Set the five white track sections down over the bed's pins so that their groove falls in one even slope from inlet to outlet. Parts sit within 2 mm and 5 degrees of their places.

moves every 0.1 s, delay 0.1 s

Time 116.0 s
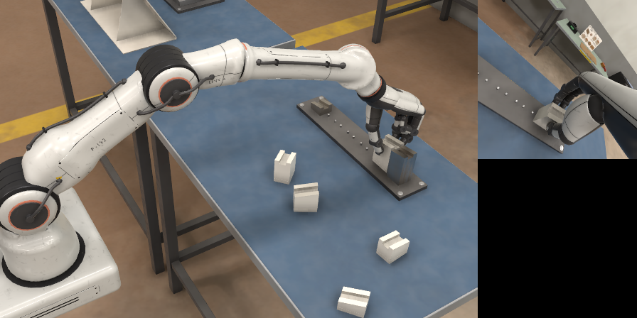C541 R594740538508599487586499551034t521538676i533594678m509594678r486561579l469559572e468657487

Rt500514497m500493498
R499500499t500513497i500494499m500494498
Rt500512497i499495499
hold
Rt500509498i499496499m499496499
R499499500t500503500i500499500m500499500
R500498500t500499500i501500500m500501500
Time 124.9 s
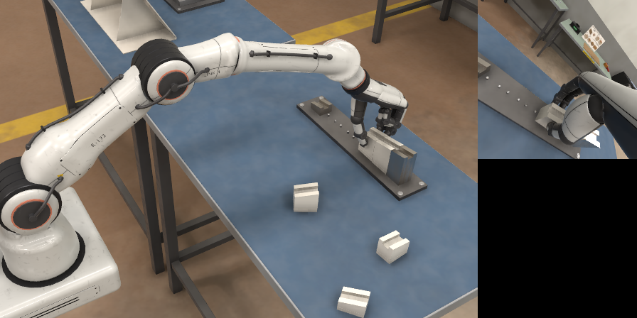C541 R587744551507599487587500550035t521537676i534593678m509594678r486561579l469560572e466657492

Ri499494499
Rm499495498
Rt501509498i499495499m500496498
Rt500503499i500498499m500499499
R500498500t500499500i500501500m501500500
Rt500499500i500501500m500501500
Rt500498500i500502500m500502500
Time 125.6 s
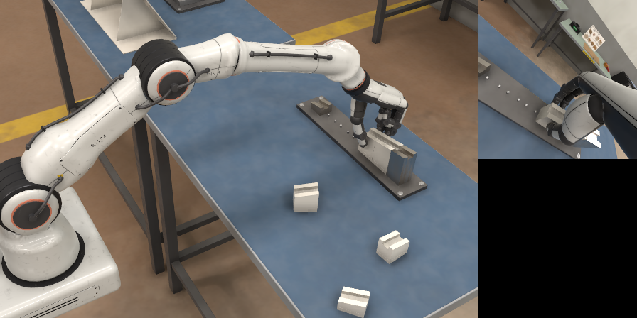C541 R587744551507599487587500550037t521536676i534594678m509594678r486561579l469560572e466657492

Rt500498500i500503500m500503500
Rt500495500i500507500m500507500r500499502l500499502
Rt501491500i500511500m500511500
Rt501493500r500497508l501497507
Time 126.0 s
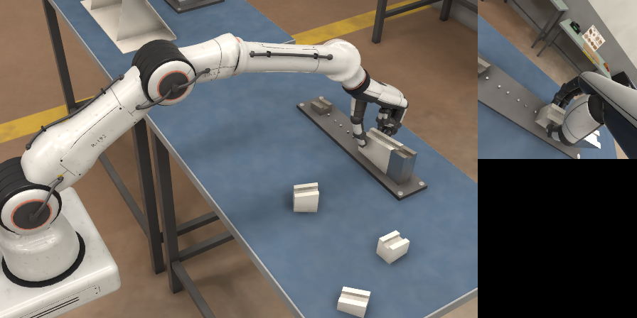C541 R587744551507599487587500550044t521533676i534598678m509598678r486561580l469559572e466657492

Rr500498505l501498504
R499498499r500498509l501498508
R499492499r500499507
R499485498r500499506l501499506
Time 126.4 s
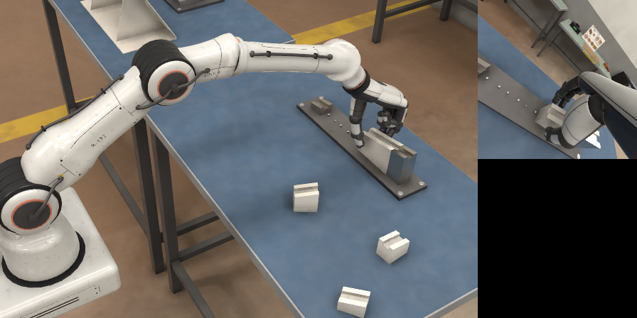C541 R587744551507599487587500550060t521526676i534607678m509607678r486558587l469556579e466657492

R493475493500496500500l501500502
R486470486500491500500r500500501l501500501
R477475477500486500500
R470487469500481501500
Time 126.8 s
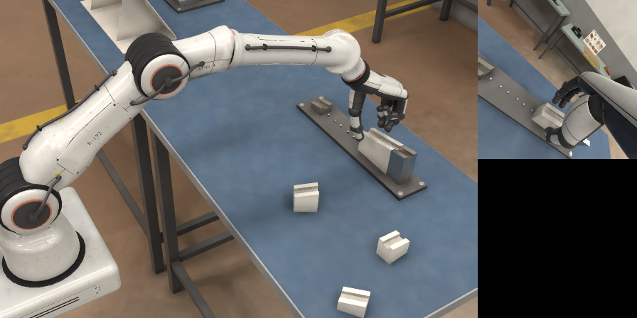C541 R585735548508599488583500555060t521526676i534607678m509607678r486557593l470556584e462651489

R467495466500479501500
R466497465501478501500
R466499466501479502500
R465500464500478502500
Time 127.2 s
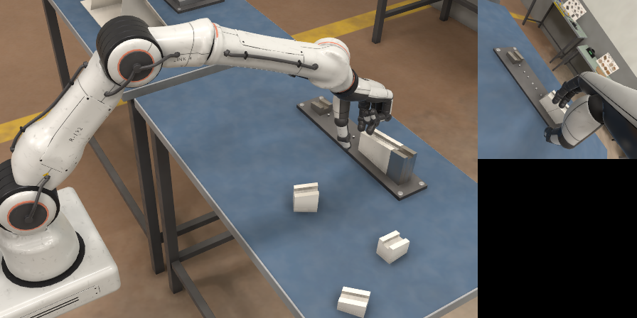C541 R571731535513599490563500578060t521526676i534607678m509607678r486557593l470556584e453637478

R464500463500477502500
R462500461500476502500
R462502461500475502500
R464505463499476503500
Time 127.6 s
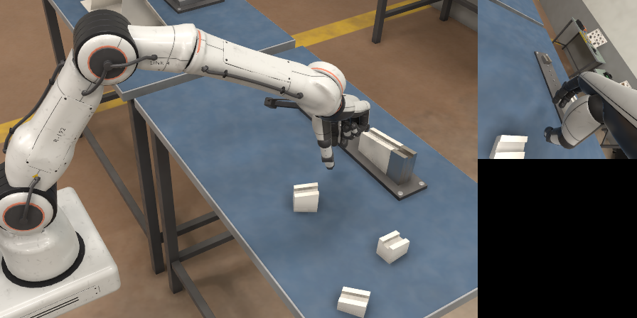C541 R558731521515599494537500593060t521526676i534607678m509607678r486557593l470556584e445630469

R470509470499481503500
R479511479499487503500
R488512488499493503500
R494510494499497502500
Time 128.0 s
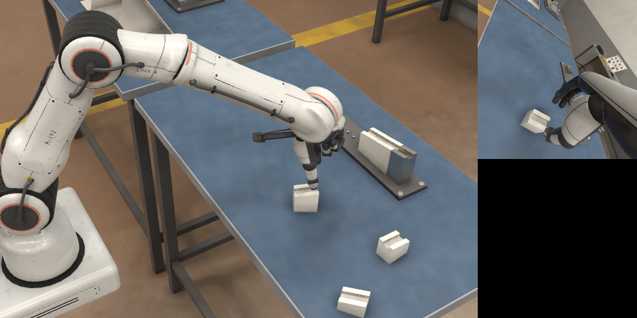C541 R543734507516599499504500600060t522526676i534607678m509607678r486557593l470556584e443628464

hold
R499501499500500501500
hold
hold
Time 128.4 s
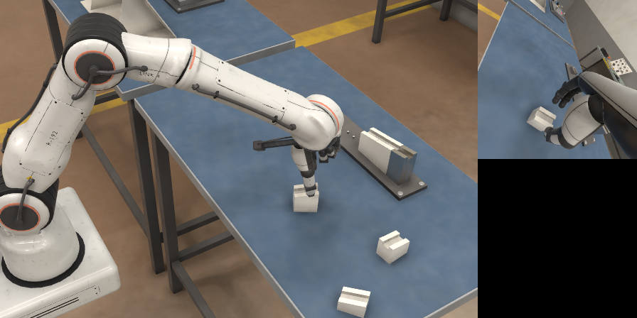C541 R542737506514599499501501600060t522526676i534607678m509607678r486557593l470556584e444628463

R497503499
R496510499
R497517500
R498520500
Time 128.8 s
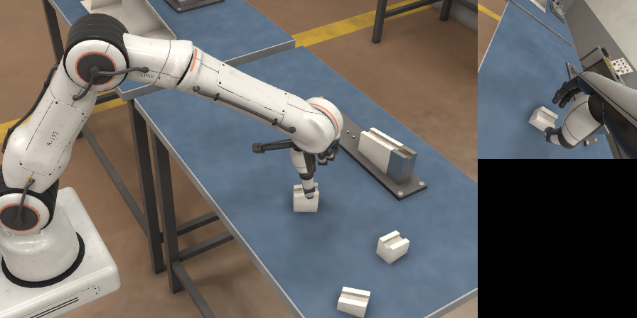C541 R541740505514599499501501600060t522526676i534607678m509607678r486557593l470556584e445629463

R498519499
R498515499t500503500i500497500m500497500
R499509499t500508500i500492500m500492500
R499505500t500512500i500488500m500488500
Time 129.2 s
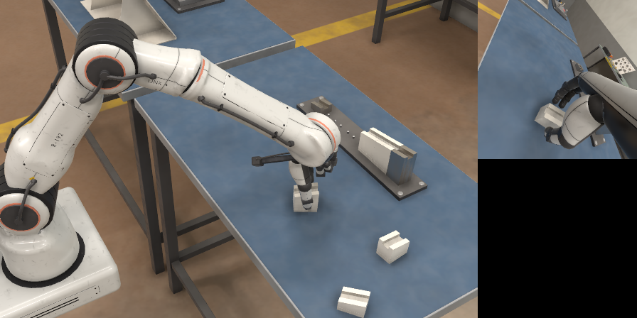C541 R541748505514599499501501600059t522526676i534606678m509607678r486557593l470556584e448631464

R499502500t500511500i500488500m500488500
Rt500508500i500495500m500495500
Rt500498500m499500500
Rt501510497i499495498m499495498r500500498l500500499
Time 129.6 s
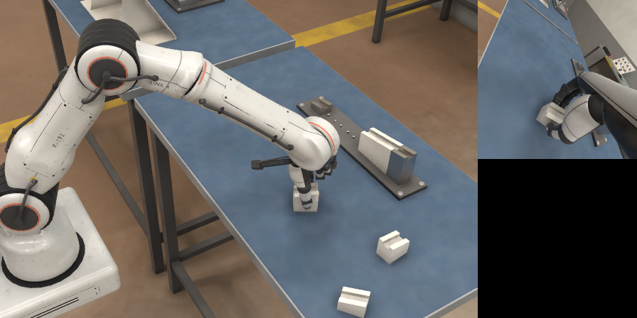C541 R541750505514599499501501600037t522536677i534595678m509595678r486557593l470556584e449631464

Rt502522494i498488497m499489496r500500496l500500496
Rt503531490i498484495m500485494r500500496l501500496
R499498499r500500496l501501496
R499491499t502531490i498483495m499485494r500500496l501501496
R499482500r500501496
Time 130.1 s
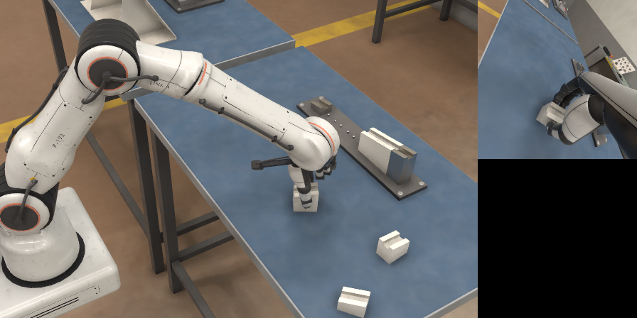C541 R541750505514599499501501600034t522538676i534594678m509594677r486557589l470556580e449631464

R499467500t502530491r500501496l500501497
R500455502500501500500t502529491i498484496m500485495r500501496l500501497
R507453513500506500500
R516461527500513501500t502527492i498485496m500486495r499501497l500501497
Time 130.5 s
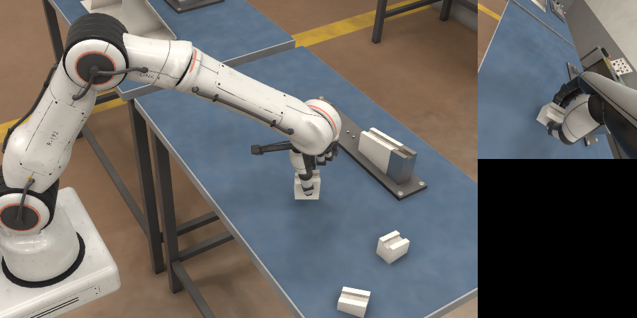C541 R541737506515599499502501600034t521538676i534593678m509594677r486558584l470557576e443628463

R525477540500519501500t502526493i498486496m499487495r499501497
R529492547500523500500t502524493i498487496m499488495r499502498l500501498
R530499549500524499500t502523494i498488497m499489496r500502498l500501499
R528499546500523498500t502522494r500502499
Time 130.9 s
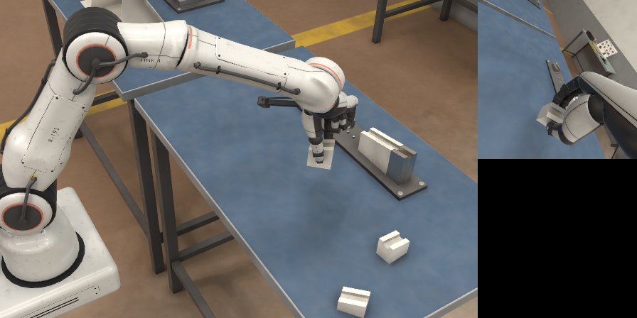C541 R551726521511599495528502596034t521538676i534593678m509594678r486559580l469559573e444629469

R527498543501522497500
R525498541501520497500i499489497
R525498540500519497500t502521495
R525498541500519497500
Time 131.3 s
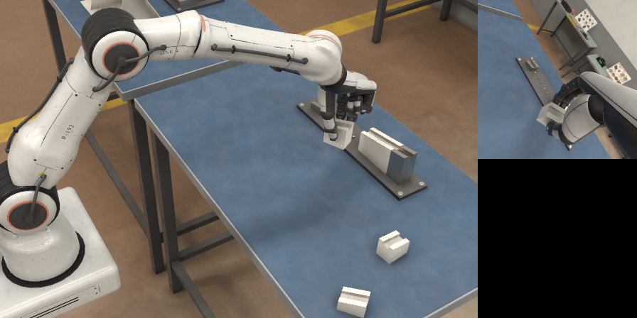C541 R564727540509599491558502581034t521538676i534593678m509593678r486561580l469559572e449634479

R526499542500520497500
R525506539500519497500
R523515536500518497500
R517525527500513498500
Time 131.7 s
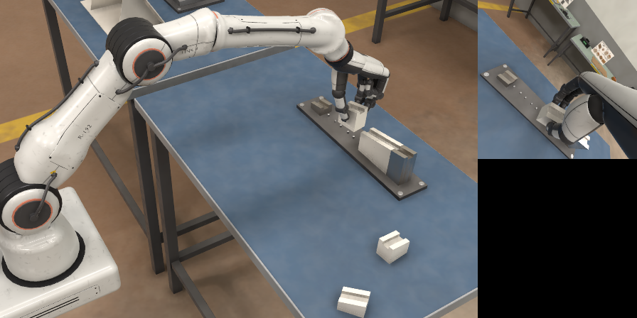C541 R575727557507599488580502560034t521538676i534593678m509593678r486561580l469559572e457646491

R507531511500505498500
R501528501
R499519499t501520495m500490497
R499510499
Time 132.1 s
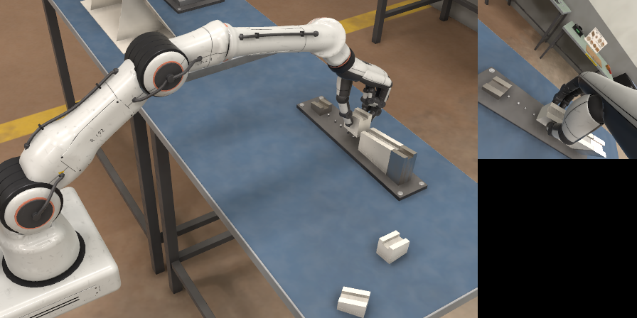C541 R579739564506599487586501550034t521538676i534593678m509593678r486561580l469559572e462656498

hold
hold
R499499499i498490497
Rm499491496
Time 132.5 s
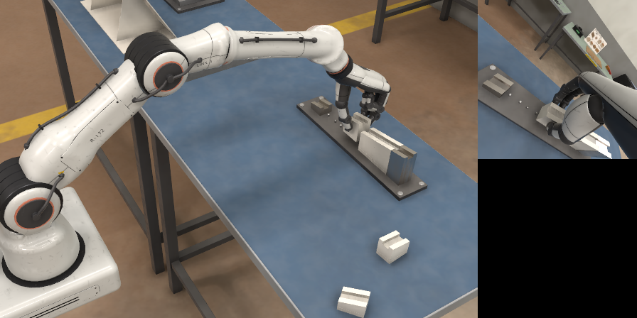C541 R579742564507599487586500551034t521537676i534593678m510594678r486561580l469559572e462656498

Rt502519495
hold
R501500496500501499500t502521495m499490497
R502501494
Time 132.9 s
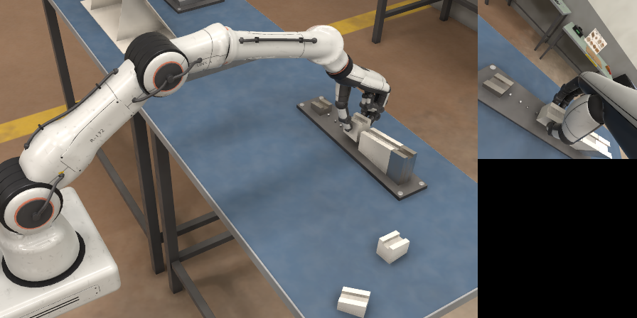C541 R579742564507599487586500551034t521537676i533593678m509593677r486561580l469559572e462656498

R502501494t502522494i499489497m500490496
R502500495500501500500
R501501496m500490496
R500502498
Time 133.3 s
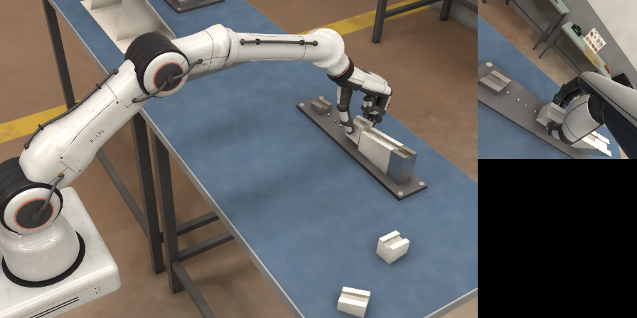C541 R580744563508599487587500549034t522537676i534593678m509593678r486561580l469559572e462656497

R499503499
R499504499t501519495i498490497m499491497
R499504499t501515497i499492498m499493498
R499504499t501513497i499493498m500494498
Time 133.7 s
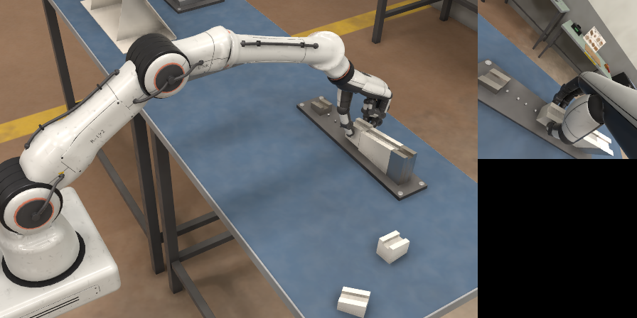C541 R581745562507599487587500549034t522537676i534593678m509593678r486561580l469559572e463657498

R499502499t501511497i499494498m500495498
Rt500510498i499495499
Rt500509498m500496498
Rt501513497i499494498m500494498
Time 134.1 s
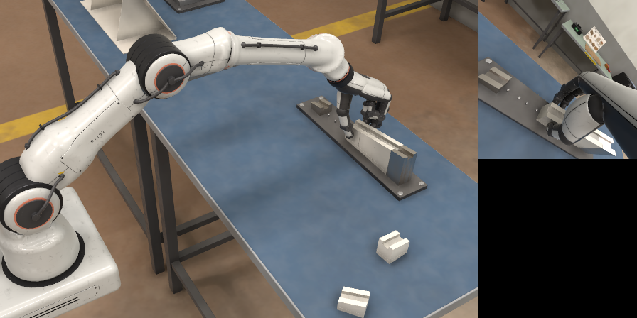C541 R581747562507599487587500549035t521537676i533593678m509594678r486561580l469559572e463657498

Rt501510498i499495499m500495499
R500499500t500503500i500499500m500499500
R500498500t500499500i500501500m500501500
Rt500499500i500502500
Rt500498500i500502500m500502500
Rt500498500i500503500m500503500
Rt500494500i500507500m500507500r500499502l500499502
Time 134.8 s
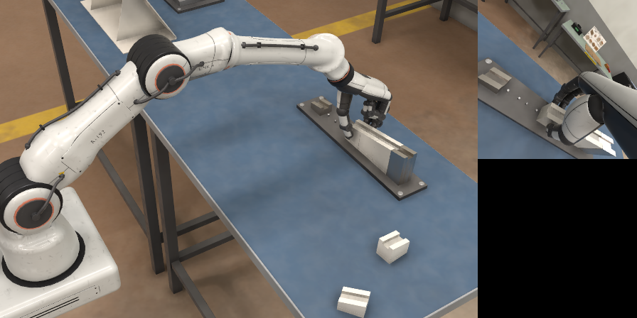C541 R581747562507599487587500549040t521534677i533596678m509596678r486561580l469559572e463658498

Rt500491500i500511500m500511500r500499505l501498505
Rt500493500r500498505l502496506
Rr500498509l501498507
hold
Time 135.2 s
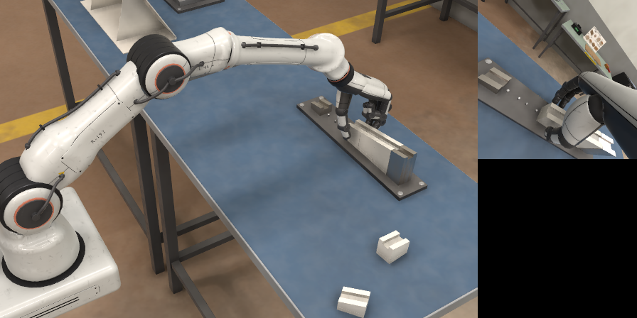C541 R581747562507599487587500549059t521526676i533607678m509607678r486559585l470556578e463658498

R499496499r500499506l500500505
R499490499
R500480497500501500500r500500503
R500469491500504500500l501500501
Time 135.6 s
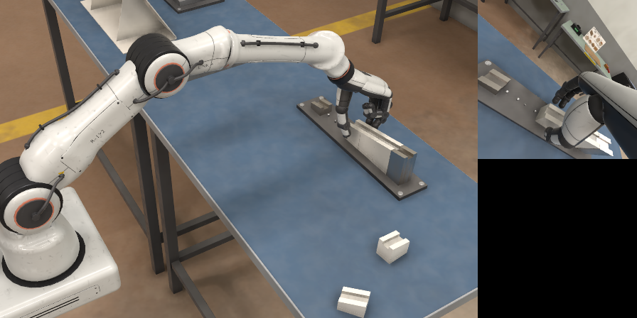C541 R581744562507599487587500549060t521525676i533607678m509607678r486557592l469556583e463657498

R501463480500508500500
R502466464500515500500
R503477452500521501500l500500501
R504487445500525501500
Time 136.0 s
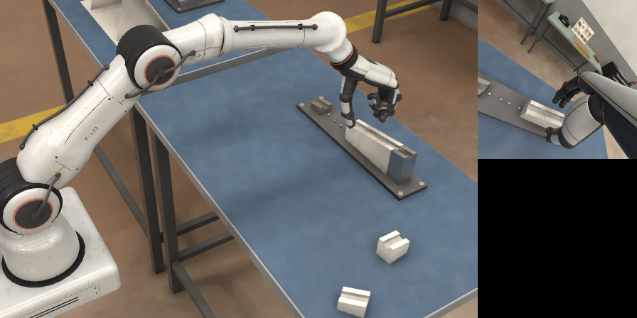C541 R582730551506599486594499533061t521525676i533607678m509607678r486557594l470556584e460650494

R504494442499526501500
R504499442499525500500
R504500443498525500500
R504500442498526501500
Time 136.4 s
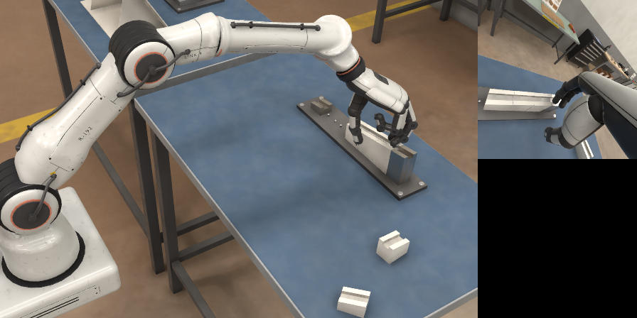C541 R583728526500599487600499495061t521525676i533607678m509607678r486557594l470556585e458645488

R504500441498526501500
R504500442499526500500
R504500443499526500500
R504501442498525501500
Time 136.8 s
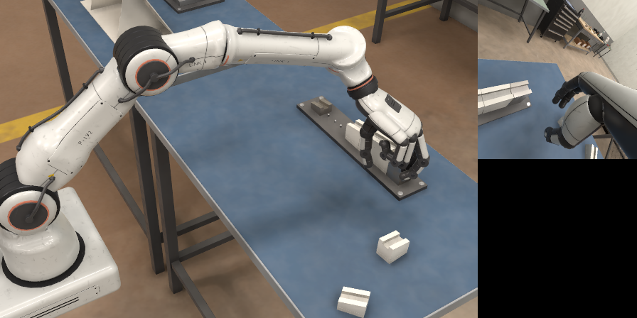C541 R585727501495599489590500457061t521525676i533607678m509607678r486557594l470556585e460645483

R504506443498525501500
R503511447499523501500
R502516454499520501500
R502521466498515500500
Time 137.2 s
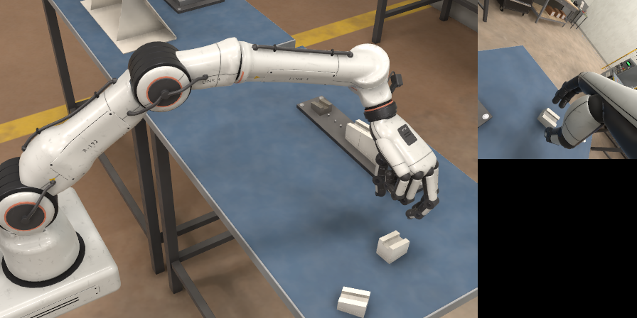C541 R587730477490599491569500427061t521525676i533607678m509607678r486557594l470556585e466650478

R501523480498509500500
R499519491
R499512497499501500500
hold
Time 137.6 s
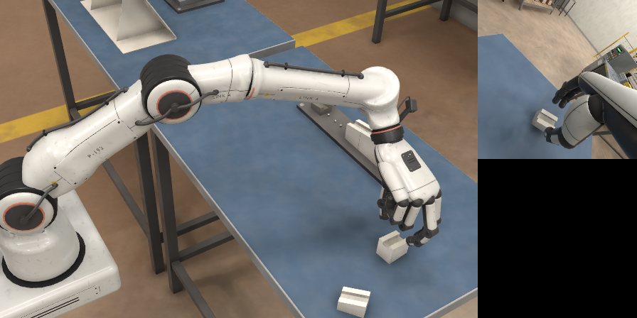C541 R587739470489599491560500420061t521525676i533607678m509607678r486557594l470556585e470655476

R499501500
hold
hold
R498504499
R497510498500500501500
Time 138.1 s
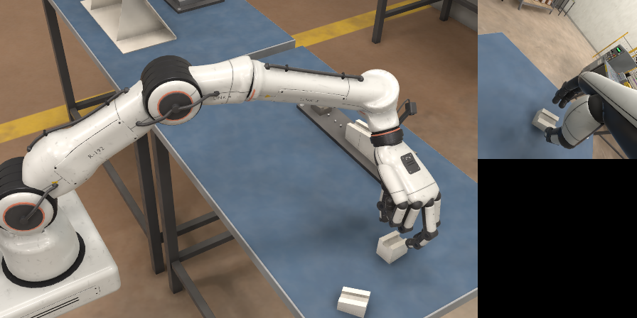C541 R588740469490599491560499420061t521525676i533607678m509607678r486557594l470556585e471656476

R497516498
R498520498
R498519499
R499515500t500503500i500497500m500497500
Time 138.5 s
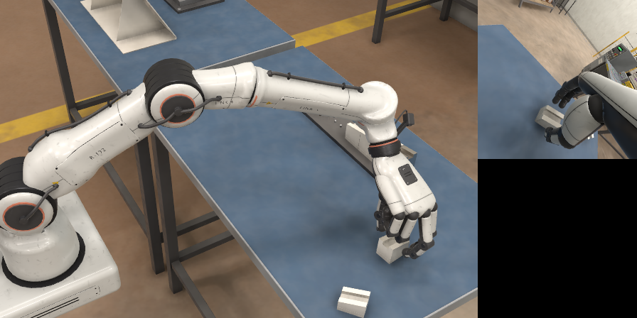C541 R587747469488599491560500420061t521525676i533607678m509607678r486557594l470556585e472657476

R499509500t500508500i500492500m500491500
R499505500t500512500i500488500m500488500
Rt500511500i500488500m500488500
R499500500t500509500i500495500m500495500
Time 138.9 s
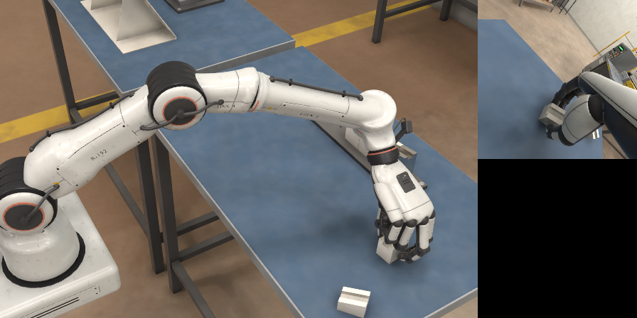C541 R587752469488599491560500420041t521535677i534597678m509597678r486557594l470556585e473659476

Rt500499500i500499500m499500500
Rt501510497i499495498m499495497r500500498l500500498
Rt502522493i499489496m499489495r500500496l501500496
Rt503529491i498486496m500486495r500500496
R499497499t503530491i498485496m500486495r500500496l501501496
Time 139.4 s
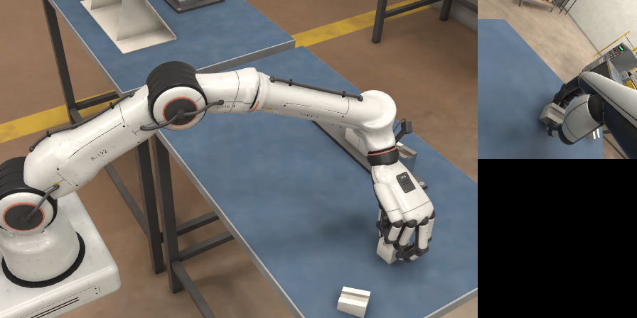C541 R587752469488599491560500420035t521538676i533594677m509594677r486557592l470556583e473659476

R499491499t503530491i498484496m499484495r500500496l501501496
R499482500r500500496
R499468502r500501496l500501497
R498458505500498500500t503530491i498485496m500486495r500501496l500501497
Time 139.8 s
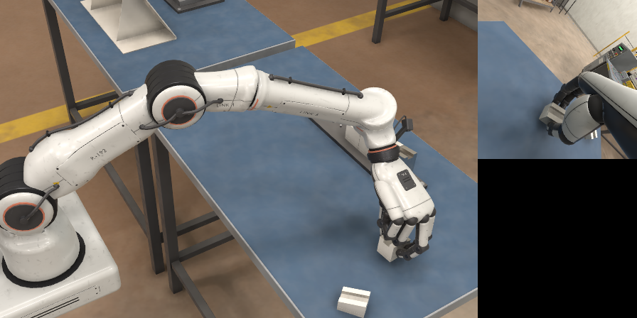C541 R587749469488599491560500420034t521538676i533593678m508593678r486557587l470557578e472658476

R496455517500493500500t503528492i498486496m500487495r499501496l500501497
R494460532500488500500t502526492i498487496m500488495r499501496l500501497
R492476547500482500500t502525493
R491491554500479500500t502524493i499488497m500489496r500502498l500501498
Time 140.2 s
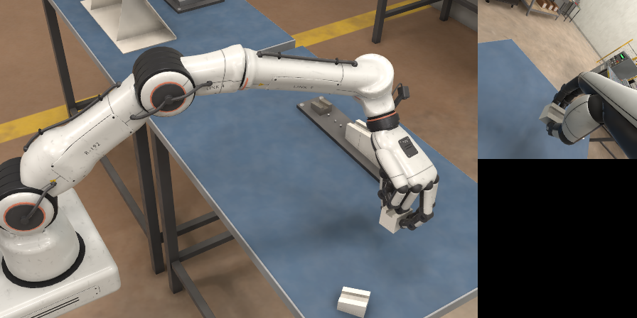C541 R586731476490599490568500426034t521538676i533593678m509593678r486558582l470558574e467651477

R490498557500478500500l500501499
R491499558500478500500r500502499
R491499557501478500500
R490500557501477500500
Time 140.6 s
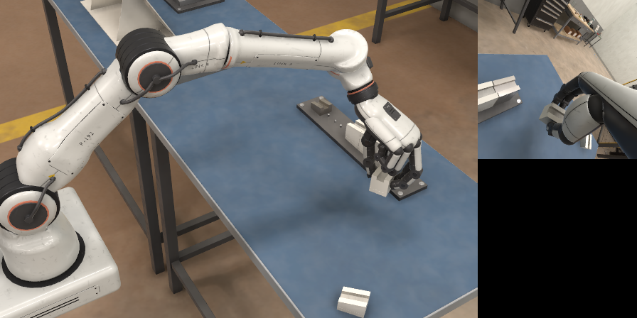C541 R583729501493599486588499452034t521538676i534593678m509593678r486560580l469559572e460646483

R490499557502478500500t502523494i498489497r499501499
R490499558502478500500
R491499558501477500500
R491499557501477500500t502522494
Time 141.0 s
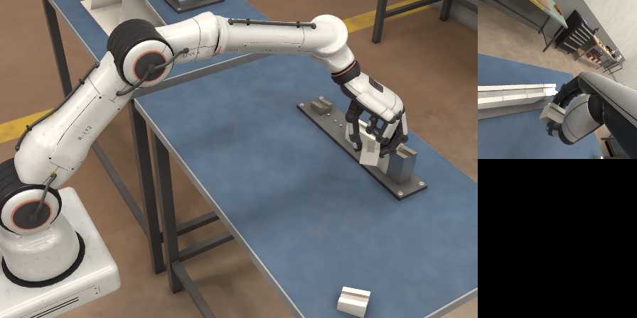C541 R579729526497599484599500485034t521538676i533593678m509593678r485561580l469560572e457644489

R491499557502478500500
R491499557502478499500m499490496
R492500556502477499500
R492501556502478500500
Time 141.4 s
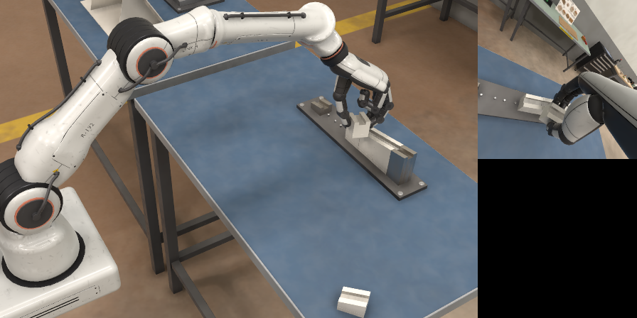C541 R576729552502599484598501519034t521538676i533593678m509593678r485561579l469560572e456647495

R492511550502480500500
R493522542502483500500
R496529525502490500500
R499530510502496500500t501523494m500489496
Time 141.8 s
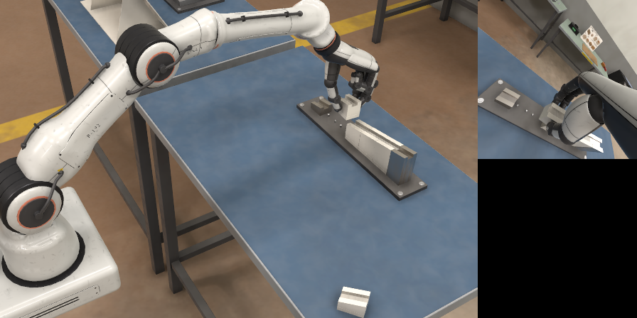C541 R572734574507599485588501547034t521538676i533593678m509593678r485561579l469560572e458655502

R500523500
R500515498
R500506498
R500502498501500500500
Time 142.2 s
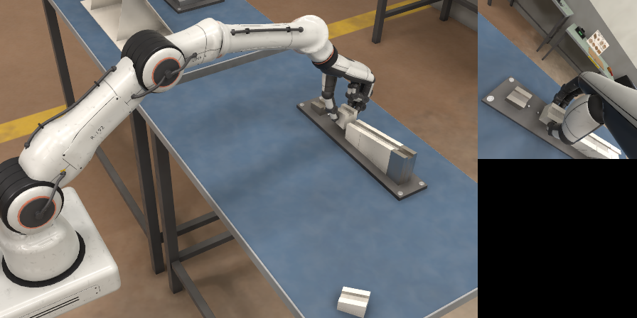C541 R572744577507599486586501551034t521538676i533593678m509593678r485561579l469560572e460658504

hold
hold
hold
hold
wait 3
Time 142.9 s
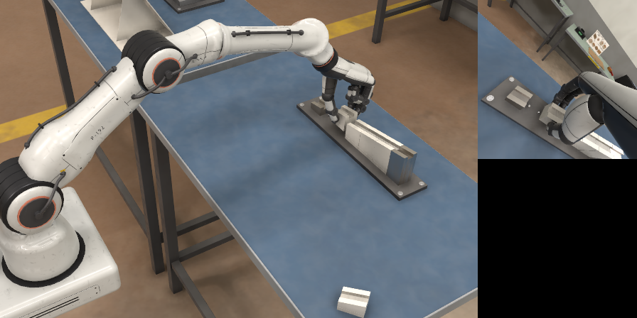C541 R572745577507599487586500551034t521538676i533593678m509593678r485561579l469560572e460658504

R501500496
R502501495500500499500
R502501494
R500500496
R500501497
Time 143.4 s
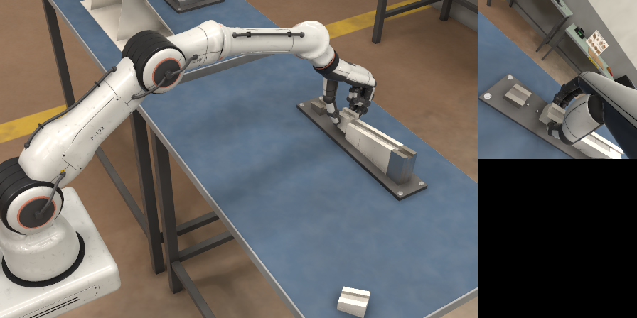C541 R573746575508599487586500551034t521538676i533593678m509593678r485561579l469560572e460658503

R499502499
R499503499
R499504499t501520495i499490498m499490497
R499505499t501516496i499492498m499492497
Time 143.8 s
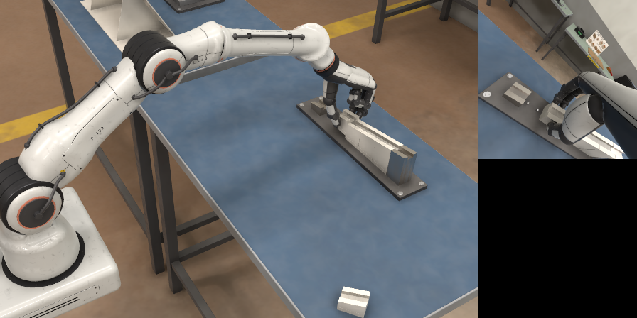C541 R573747575508599487586500551034t521538676i533593678m509593678r485561579l469560572e460658503

R499505499t500514497i499493498m499493498
Rt500511498i500494499m500494498
R500500499t500510498i500495499m500495498
hold
